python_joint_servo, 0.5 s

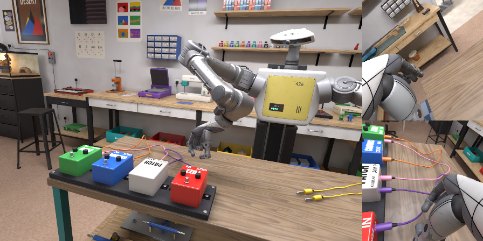R joints 98 57 -108 88 -94 92 -5, 634 -332 71, 34 -7 -94, -51 -85 -12, 12, tips 16 31 122, 18 71 124, 7 47 80, -11 44 71. L joints 45 77 -8 128 76 -99 51, 559 377 287, 0 0 -100, -100 0 0, 104, tips 9 10 133, 25 -112 135, 6 -113 135, -11 -113 131. Torso joints 664. Base. Camera 1285 -189 382, -92 -30 -26, -32 95 5
right.servo_j([1.718, 1.001, -1.888, 1.533, -1.639, 1.599, -0.085])
right.gripper.move(0.012)
right.move_thumb(0.016, 0.031, 0.122)
right.move_index(0.018, 0.071, 0.124)
right.move_middle(0.007, 0.047, 0.080)
right.move_ring(-0.011, 0.044, 0.071)
left.servo_j([0.787, 1.336, -0.142, 2.226, 1.319, -1.731, 0.883])
left.gripper.move(0.104)
left.move_thumb(0.009, 0.010, 0.133)
left.move_index(0.025, -0.112, 0.135)
left.move_middle(0.006, -0.113, 0.135)
left.move_ring(-0.011, -0.113, 0.131)
torso.move(0.664)
base.move(0.000, 0.000, 0.000)

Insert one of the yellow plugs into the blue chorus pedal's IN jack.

right.servo_j([1.733, 0.674, -1.834, 1.398, -1.433, 1.758, 0.220])
right.move_thumb(0.017, 0.031, 0.122)
right.move_middle(0.007, 0.047, 0.081)
left.servo_j([0.783, 1.336, -0.139, 2.227, 1.319, -1.729, 0.884])
